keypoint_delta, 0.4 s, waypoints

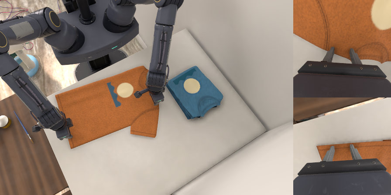R -347 1045 240, 0 100 0, -38 0 92, 50. L 56 1045 406, 0 100 0, -38 0 93, 50. Base. Camera 1880, 2 93 37, 100 -2 0

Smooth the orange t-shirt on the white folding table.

R499503502498500505502500497 L499502503501499495498499504 B500500500
